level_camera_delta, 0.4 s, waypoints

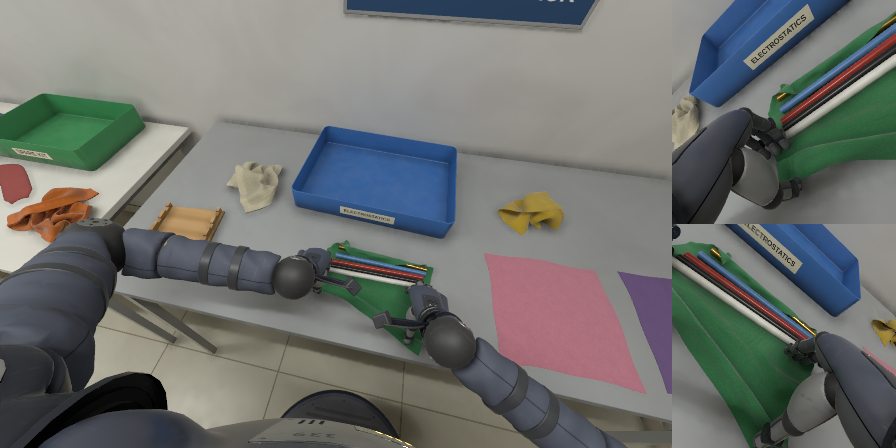R 171 627 223, -5 100 3, 22 -2 98, 96, tips 16 -12 123, 22 105 124, 4 106 126, -13 107 122, -28 104 102. L -37 623 307, -1 100 -3, -22 -3 -98, 37, tips 15 -21 124, 21 -73 125, 4 -73 125, -13 -74 121, -28 -75 109. Base. Head 10 52. Camera 641, 0 79 61, 100 0 0

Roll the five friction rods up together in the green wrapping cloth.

R500504499498500501500t500500500i500500500m500498500r500499500l500500500 L499500495501500500512t500505500i500493500m500494500r500493500l500493500 B500500500 E500500
